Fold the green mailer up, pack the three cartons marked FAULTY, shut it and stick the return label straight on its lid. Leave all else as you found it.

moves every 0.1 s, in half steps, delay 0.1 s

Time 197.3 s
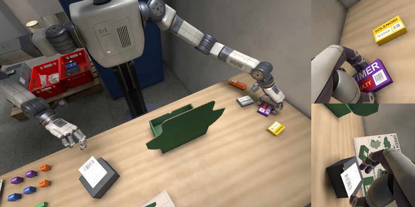C552 R395643308510585448596478483057t515511624i524582625m507583625r490540566l479539559e304574379 L632676362505600495429507570049t515488625i524423626m506423625r490460562l479461556e558622443

Lr500500497l500500498
hold
Lr500499497l500500498
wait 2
Lr499499499l500499499
hold
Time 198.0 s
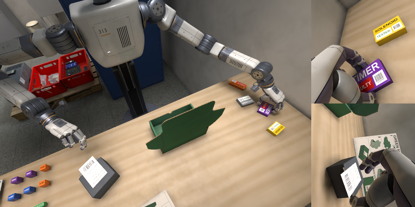C552 R395643308510585448596478483057t515511624i524582625m507583625r490540566l479539559e304574379 L632676362505600495429507570049t515488625i523423625m506424625r490459557l479460552e558622443

L500494500
L500482500r500499499l500499499
L500452500
L500422500
L497396501500502500500
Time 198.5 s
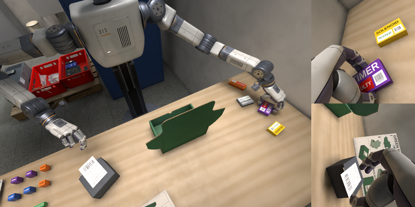C552 R395643308510585448596478483057t515511624i524582625m507583625r490540566l479539559e304574379 L632673362505600495429507570049t515488625i523423625m506424625r490458556l478458551e559621444

L486390501500508500500
L450418503500532500500
L410454507500556500500
L383476510499572502500
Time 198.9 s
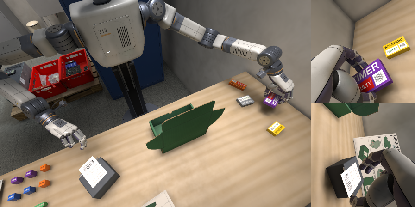C552 R395643308510585448596478483057t515511624i524582625m507583625r490540566l479539559e304574379 L629654362505600495435507575049t515488625i523423625m506424625r490458556l478458551e562616449

L377478511499576502500
L377480509501576503500
L377480509501576503500
L378480507501574503500
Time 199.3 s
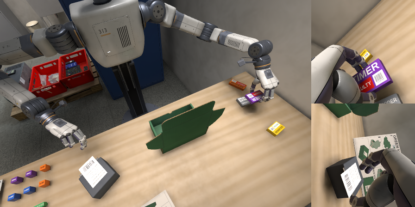C552 R395643309510585448596478483057t515511624i524582625m507583625r490540566l479539559e304574379 L606649364502600493477507597049t516488625i523423625m506424625r490458556l478458551e563614462

L378482507499576502500
L376488497499576502500
L377494484499576502500
L377498472501576503500
